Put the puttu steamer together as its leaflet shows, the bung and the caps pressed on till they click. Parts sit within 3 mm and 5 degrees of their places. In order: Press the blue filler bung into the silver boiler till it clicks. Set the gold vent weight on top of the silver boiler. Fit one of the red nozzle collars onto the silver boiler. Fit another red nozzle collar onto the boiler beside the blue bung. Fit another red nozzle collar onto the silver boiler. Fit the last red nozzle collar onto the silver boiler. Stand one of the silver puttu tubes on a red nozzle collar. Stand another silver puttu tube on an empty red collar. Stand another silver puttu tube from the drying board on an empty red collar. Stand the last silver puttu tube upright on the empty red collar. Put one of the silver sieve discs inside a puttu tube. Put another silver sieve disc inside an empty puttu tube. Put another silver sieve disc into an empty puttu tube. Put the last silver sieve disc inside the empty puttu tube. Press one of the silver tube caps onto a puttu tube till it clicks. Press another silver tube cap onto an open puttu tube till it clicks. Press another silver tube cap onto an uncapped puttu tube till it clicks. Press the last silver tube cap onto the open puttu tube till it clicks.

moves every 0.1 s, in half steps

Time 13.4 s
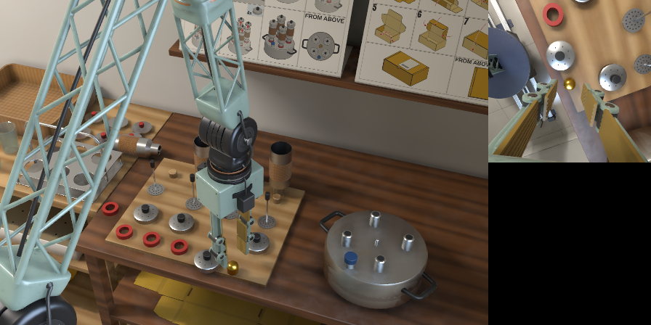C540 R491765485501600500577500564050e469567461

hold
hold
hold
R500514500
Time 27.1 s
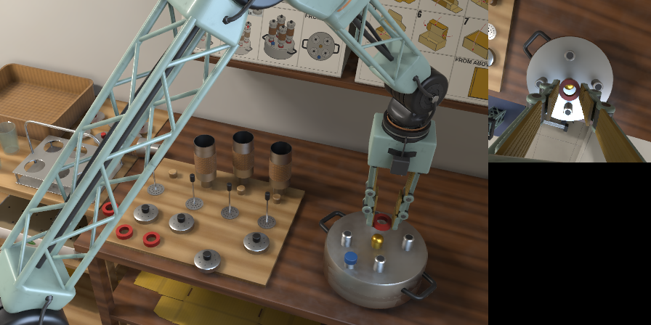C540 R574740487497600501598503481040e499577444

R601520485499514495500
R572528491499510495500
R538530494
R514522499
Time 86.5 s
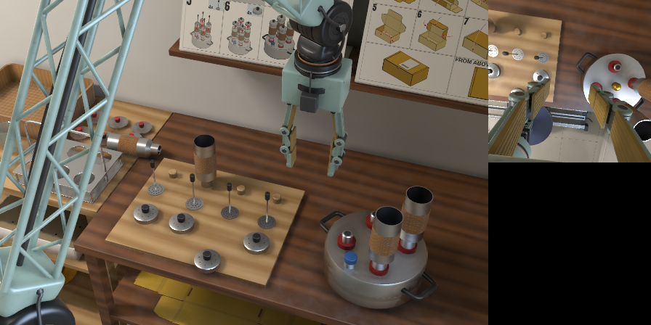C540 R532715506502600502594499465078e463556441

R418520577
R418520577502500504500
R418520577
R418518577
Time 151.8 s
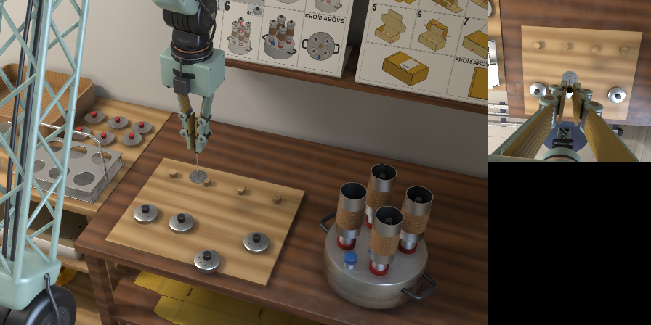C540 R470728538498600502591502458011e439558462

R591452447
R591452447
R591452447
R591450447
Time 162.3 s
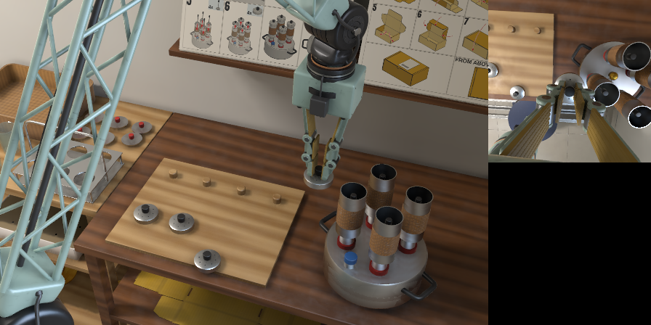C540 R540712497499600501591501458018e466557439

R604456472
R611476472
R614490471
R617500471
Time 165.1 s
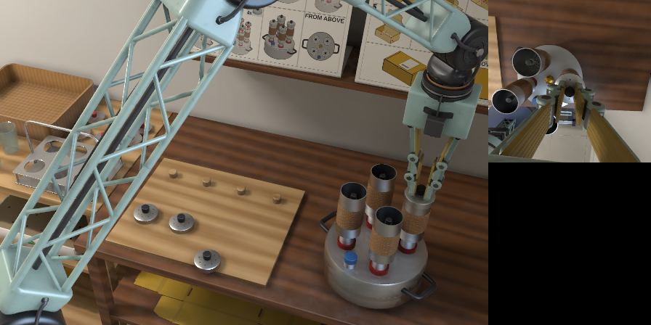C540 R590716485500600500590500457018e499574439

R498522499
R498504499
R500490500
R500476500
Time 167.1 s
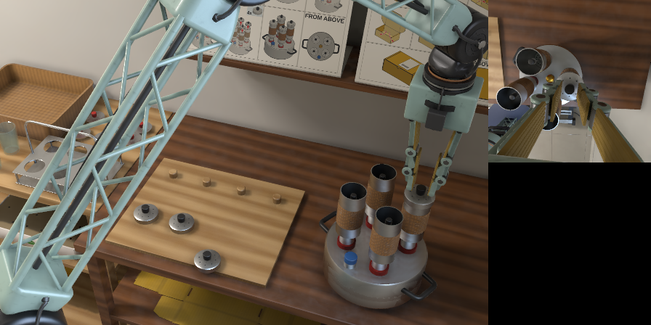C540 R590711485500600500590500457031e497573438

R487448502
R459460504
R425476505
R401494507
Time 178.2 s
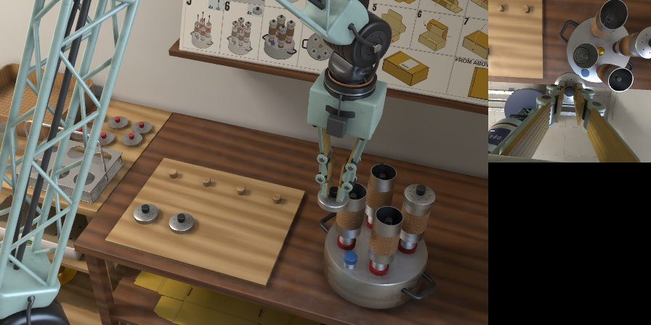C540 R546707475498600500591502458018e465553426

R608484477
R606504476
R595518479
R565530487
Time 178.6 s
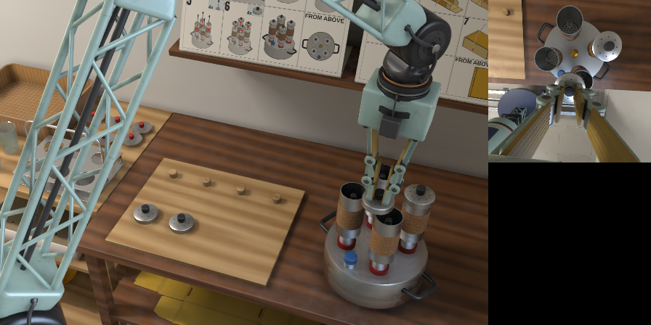C540 R567706470498600500591502458018e479559427

R532532493
R511522497
hold
hold
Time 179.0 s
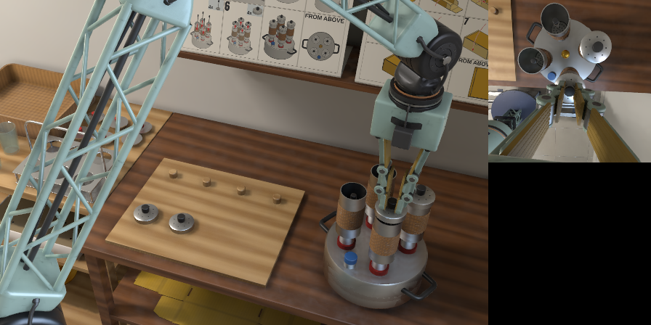C540 R571711470500600500591500458018e482561428

hold
hold
R502512501
R502522501499500502500
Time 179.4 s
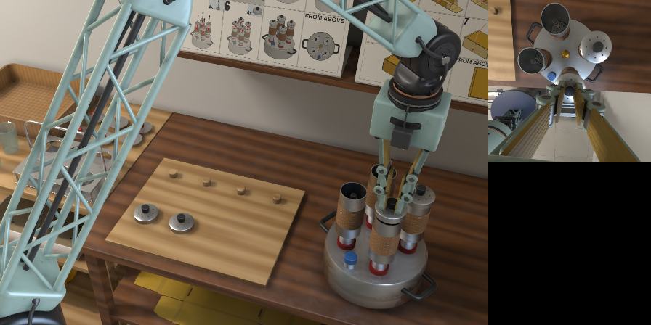C540 R571711470500600500591500458018e482561428

R502530501
R500528500
R500528500
R500528500
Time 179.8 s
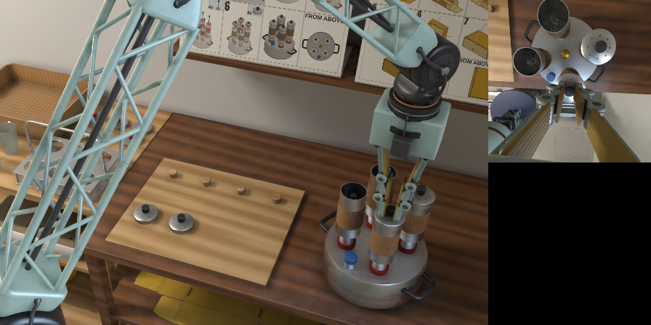C540 R571716470499600499591501458018e485563430

R500534500
R500540500
R500542500
hold
hold
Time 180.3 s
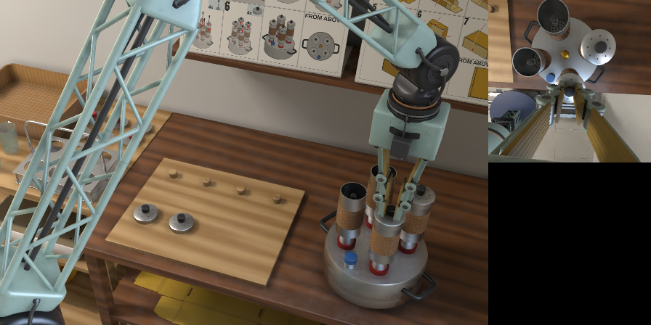C540 R571716470500600500591500458018e485563430

R498524499
R498506499
R500492500
R500480500
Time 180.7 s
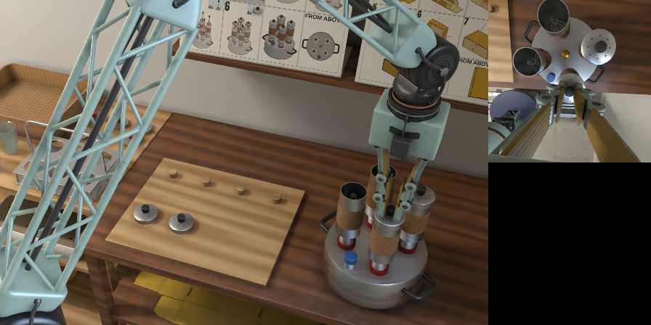C540 R571715470499600499591500458018e485563429

R500478500
hold
hold
R500498500
R500500500
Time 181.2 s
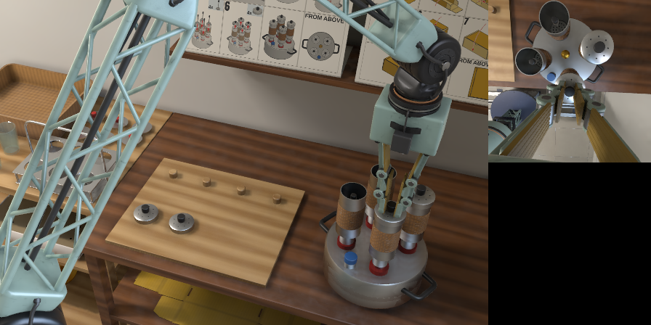C540 R571713470499600499591500458018e484562429

R500510500
R500520500
R500516500
R500504500500500500513
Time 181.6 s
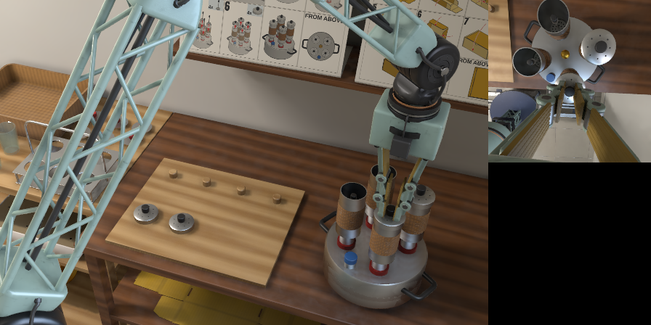C540 R571716470499600499591500458018e485563429

hold
hold
R500502500
hold
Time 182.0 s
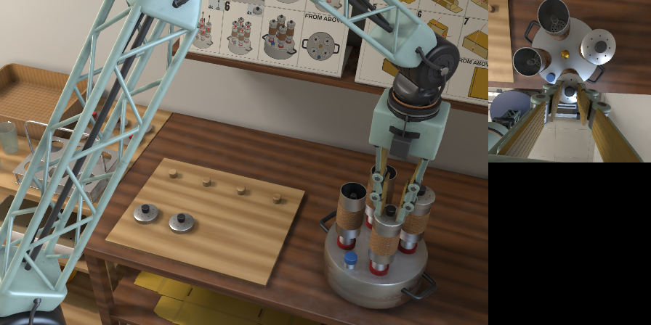C540 R571716470499600499591500458031e485563429

hold
R500500500
R500488500
R500470500
R497452501
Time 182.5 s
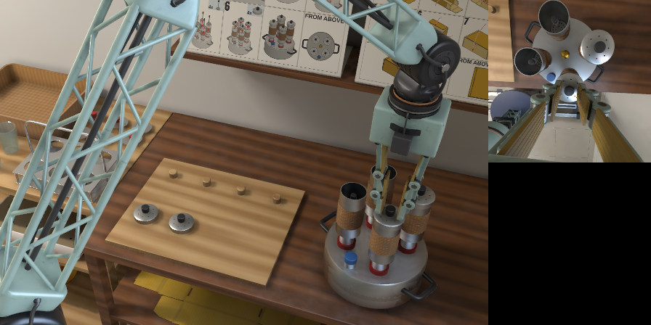C540 R571713470499600499591500458031e484562429

R490448506
R465462517
R439478529
R417496540
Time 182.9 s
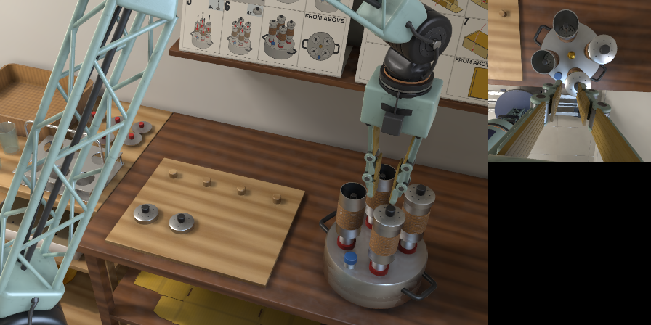C540 R567705472500600500591500458031e476558428

R406510547500500500511
R400520548
R400524548
R404530546
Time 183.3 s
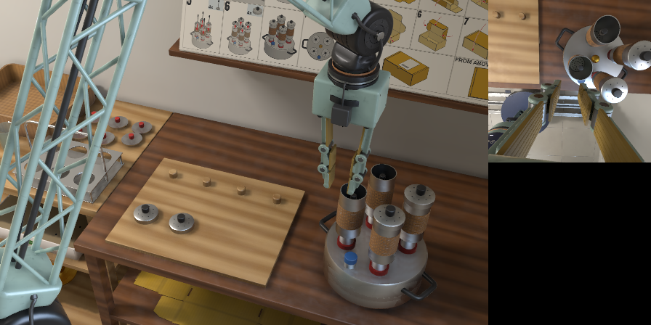C540 R547707481501600499591498458036e464554431

R404538546
R407544545
R407548545
R409552545
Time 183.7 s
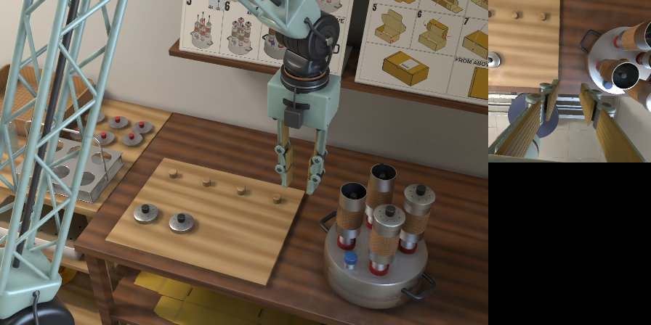C540 R527716491501600498591498458042e458553436

R410554543
R412556544
R410556543
R410556543
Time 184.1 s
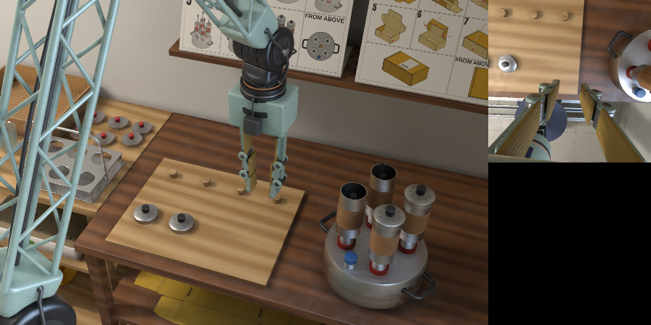C540 R506728501501600498591498458042e454554444

R411556541
R412556544
R412556544
R412556544
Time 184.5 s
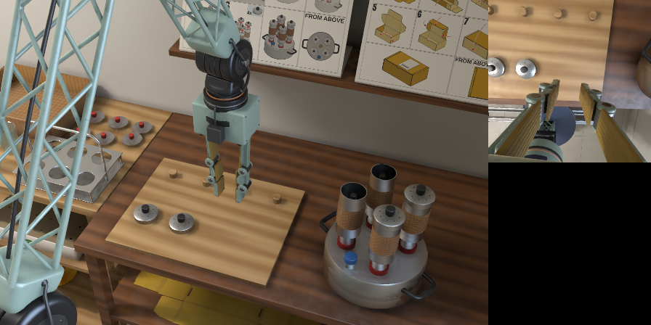C540 R487740510501600498590498457042e450558456

R411558541
R413558542
R413560542
R420564539
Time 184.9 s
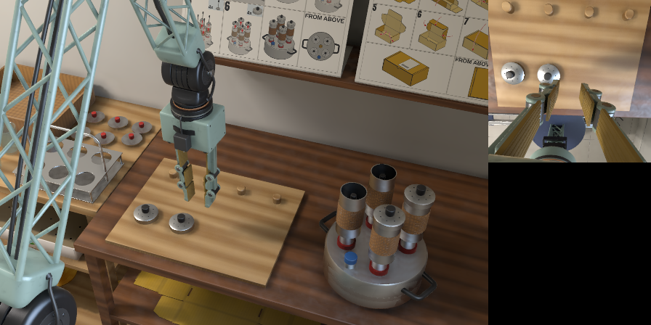C540 R469752518501600498590498457042e445563470

R429566535
R454558524
R475542511
R493522505
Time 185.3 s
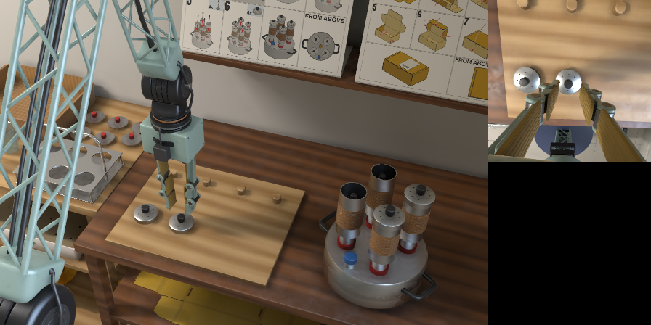C540 R459763523501600498591498458042e442570482

hold
R500500500503500502500
hold
hold
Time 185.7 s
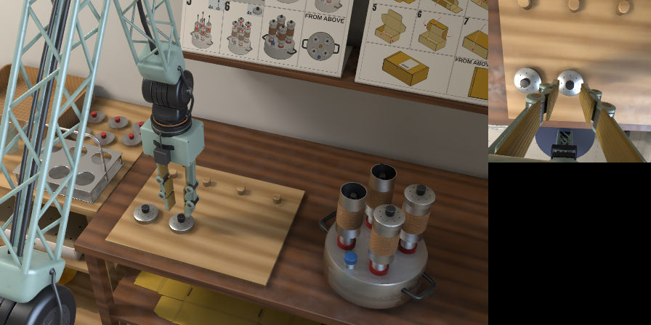C540 R458764523500600500591500458042e443570482

hold
R500512500
R502526501
R502540501
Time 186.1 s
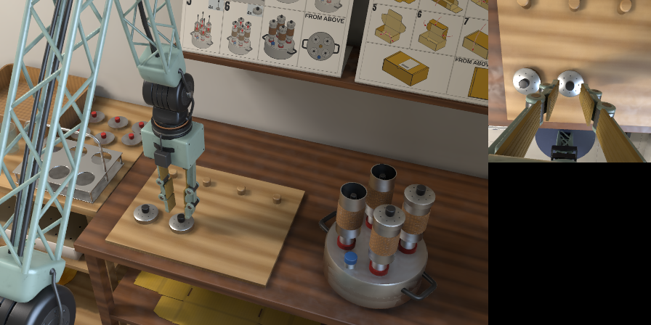C540 R458767523500600500591500458042e444572485

R502540501
R500534500
R500522500
R498510499
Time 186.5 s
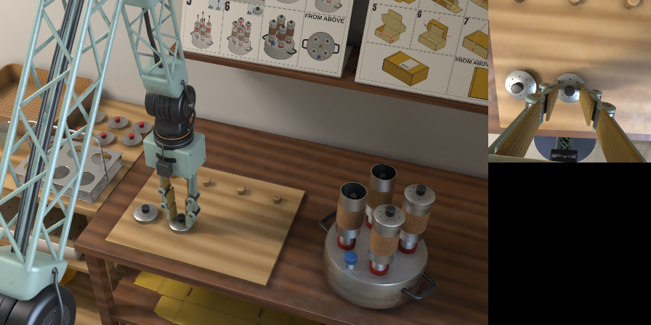C540 R458774523500600500591500458042e446577490

R500504500
R500502500500500500466
hold
hold
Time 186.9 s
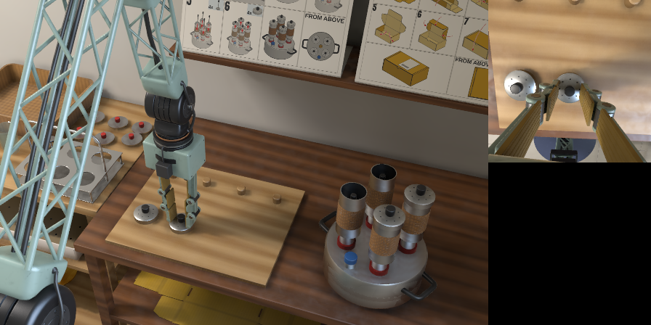C540 R458774523500600500591500458041e446577491

hold
hold
hold
hold
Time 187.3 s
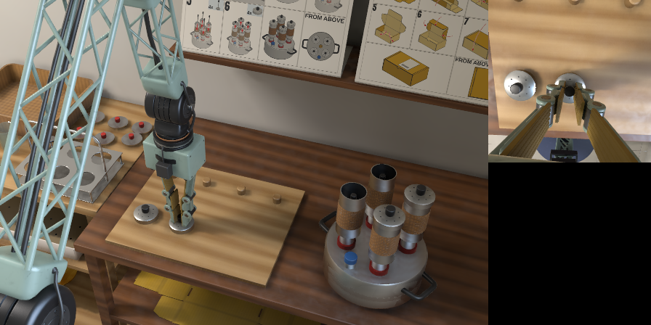C540 R458774523500600500591500458018e446577491

hold
R500486500
R504468500
R523446497
R546436492
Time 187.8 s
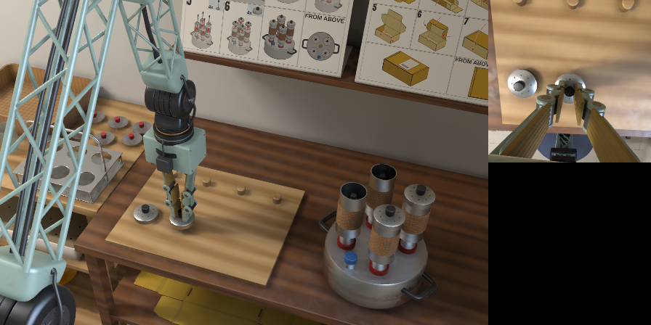C540 R460768523500600500591500458018e445573485

R568432486
R583434484
R592440484
R596442482
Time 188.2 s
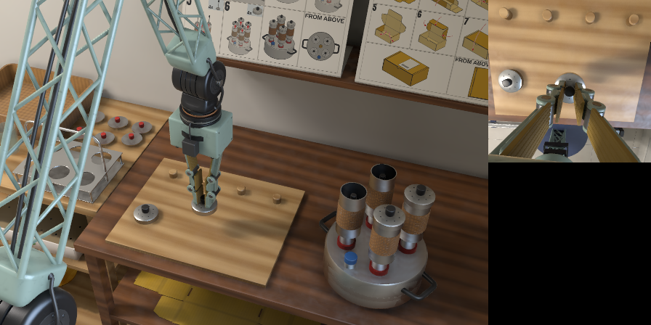C540 R476754520498600501591502458018e451566471

R598446483
R598446483
R598446483
R598444483
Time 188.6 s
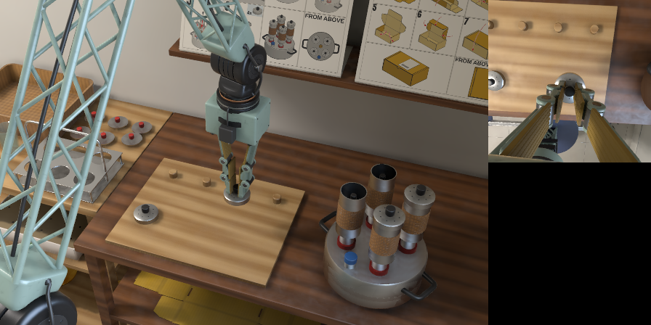C540 R496743517498600501591502458018e458562461

R598444483
R598446483
R598446483
R595446484
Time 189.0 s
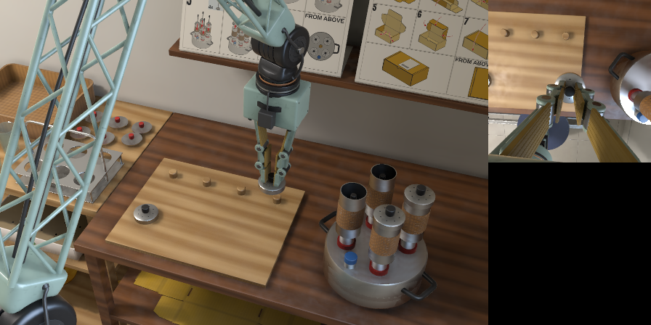C540 R517731513498600501591502458018e463561453

R597446485
R597446485
R598446483
R598448483
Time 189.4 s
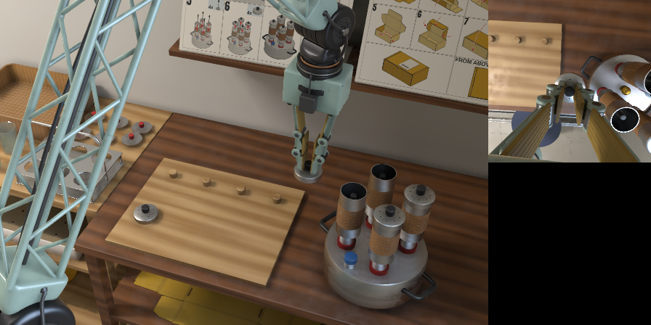C540 R534720510498600501591502458018e469561448

R598450483
R600452484
R603458481
R605468482
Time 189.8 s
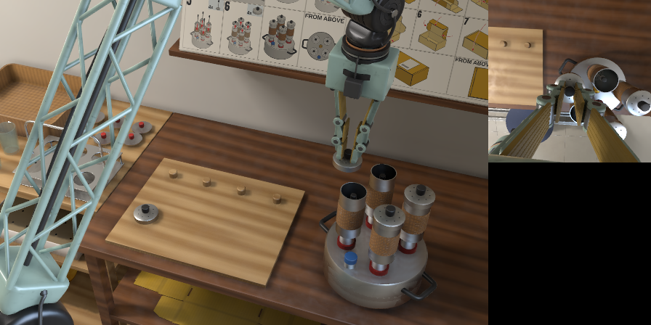C540 R557708506498600500591502458018e477564445

R595488484
R579508488
R551522492
R525528496
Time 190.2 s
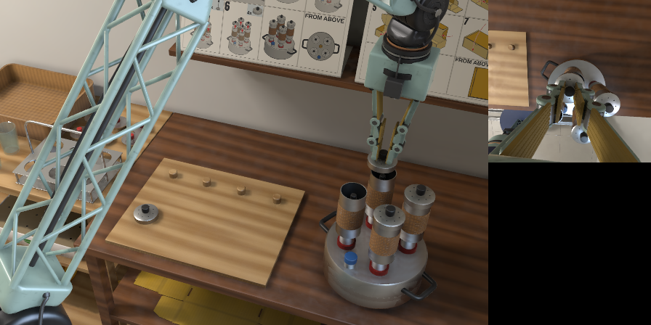C540 R572707504498600500591502458018e488570446

R507522500
hold
hold
hold
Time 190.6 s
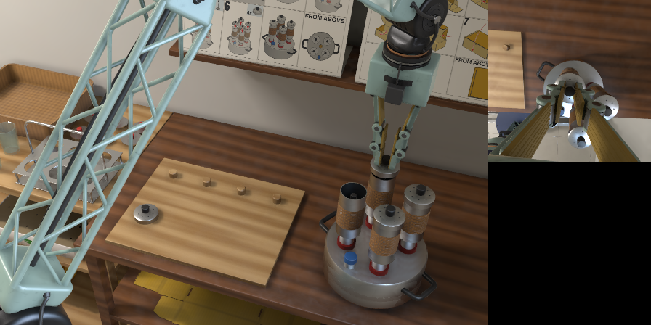C540 R574711503500600500591500458018e488570446

hold
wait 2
R500510500
R500520500
R500528500
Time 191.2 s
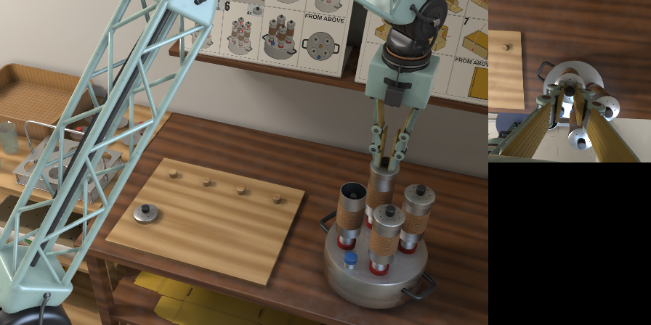C540 R574713504500600500591500458018e489571447

R500528500
R500526500
R500526500498500499500
R500534500
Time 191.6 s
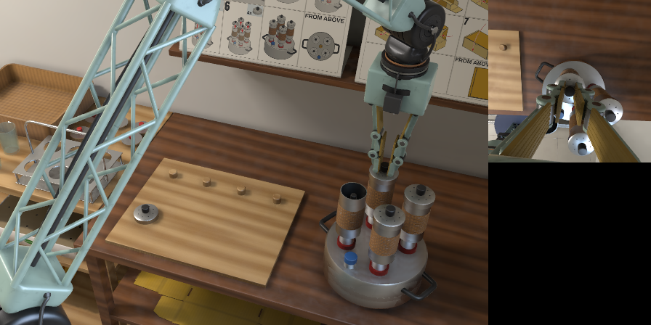C540 R574716503500600500591500458018e490572447

R500540500
R501542498
hold
hold
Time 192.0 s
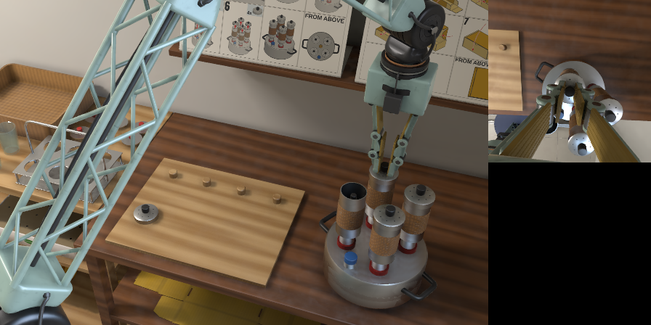C540 R574716503500600500591500458018e490572448

R500524500
R500506500
R500490500
R500478500
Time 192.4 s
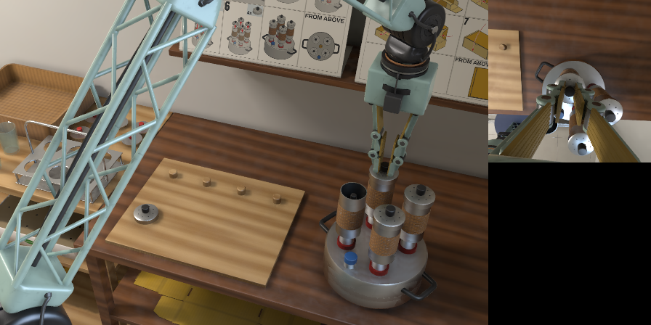C540 R574716504500600499591500458018e490572447

R500476500
hold
hold
hold
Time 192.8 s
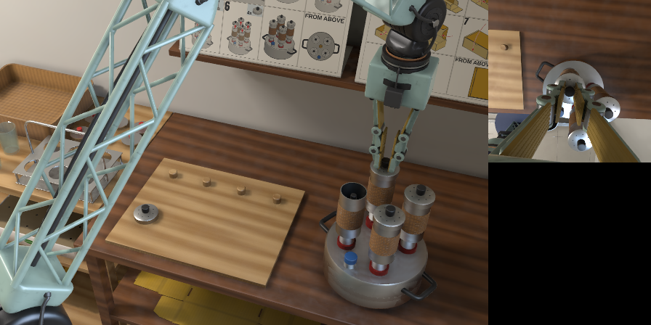C540 R574713504500600499591500458018e489571447

hold
R498510499
R498520499
R500518500
R500506500499500502513
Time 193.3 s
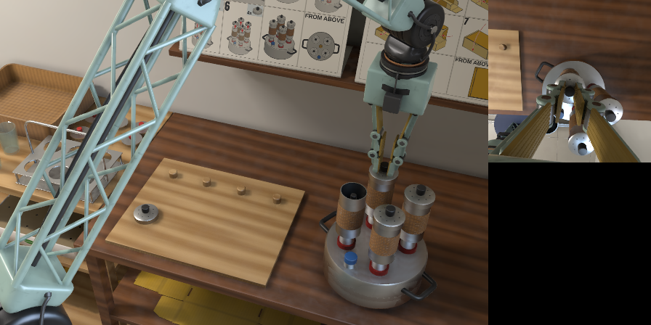C540 R574716504500600500591500458018e490572447

hold
R500500500500500500500
hold
R500500500
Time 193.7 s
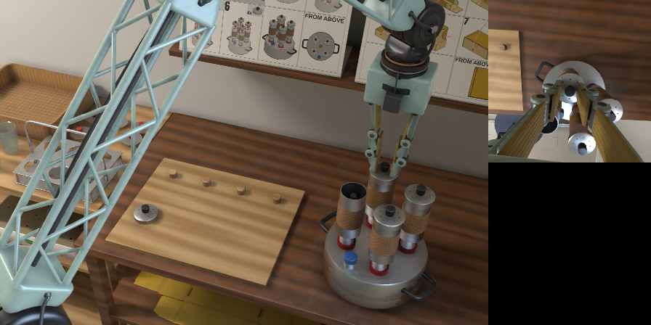C540 R574716504500600500591500458031e490572447

R500486500
R500468500
R497446501
R487440502
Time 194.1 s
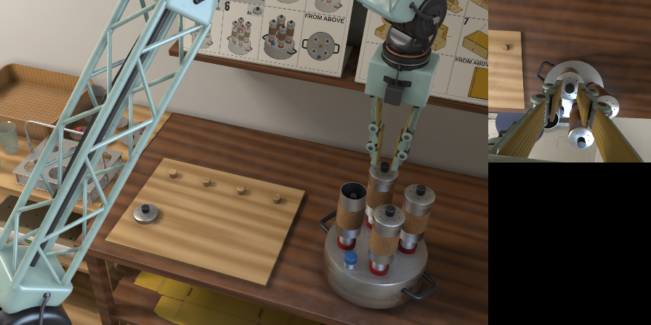C540 R574710504500600500591500458031e487570446

R464458507
R439486513
R417514519
R402530522
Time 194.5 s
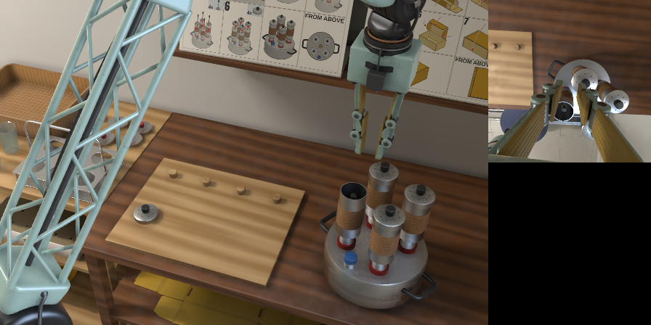C540 R563705506500600500591500458031e479565445

R395538522
R395542522499500502511
R396542520501500503500
R396542520
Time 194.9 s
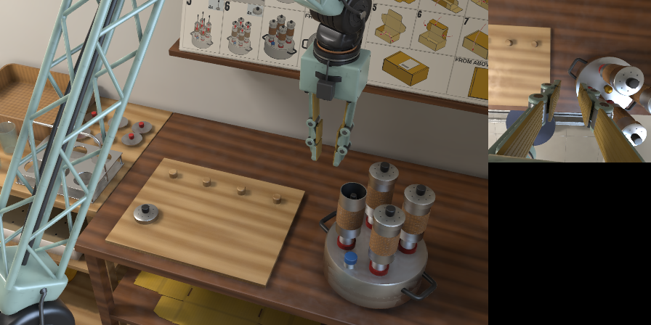C540 R543713510501600499590498457036e468561447

R397542521
R396542523
R396544523
R397544521
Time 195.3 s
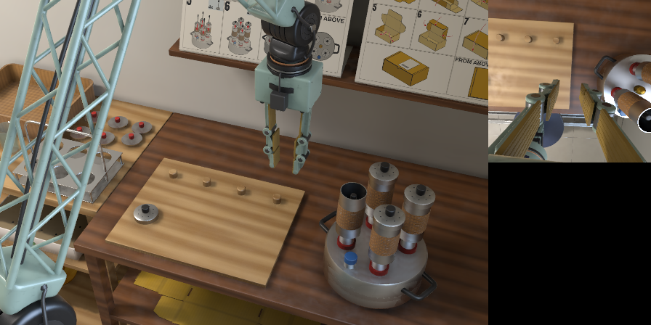C540 R519723515501600499590498457042e460559451

R397544521
R395544522
R395542522
R396544523
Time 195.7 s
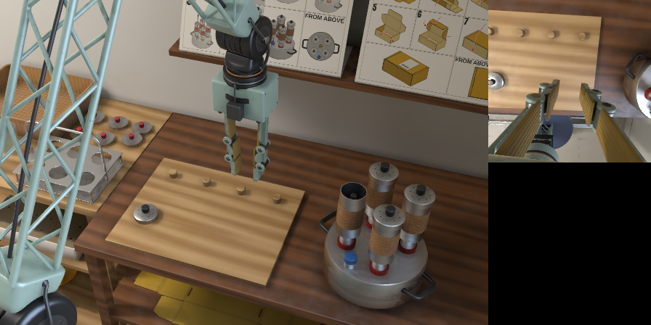C540 R500731519501600499591498458042e452559456

R397544521
R396544523
R396544523
R395544522
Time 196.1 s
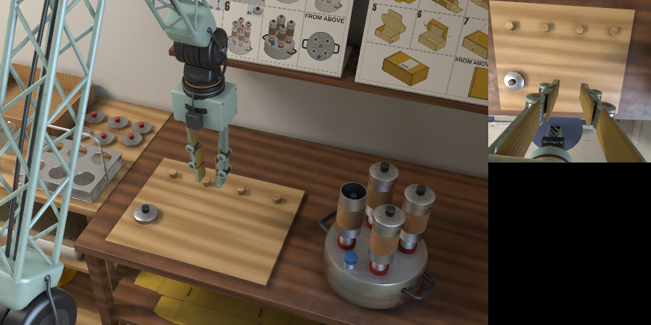C540 R475742523502600499590498457042e444560464

R396544523
R396544523
R396544523
R397548521
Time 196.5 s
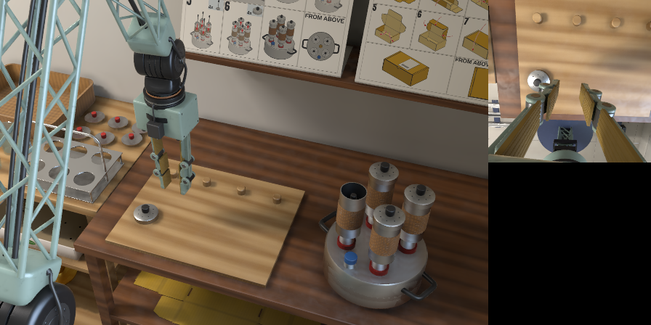C540 R454751528502600499590498457042e435563474

R405552521
R416558518
R442550513
R470540508
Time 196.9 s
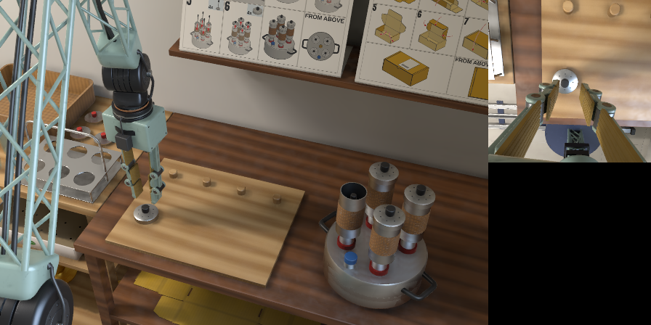C540 R436762531502600499591498458042e426569486

R491522504
hold
hold
hold
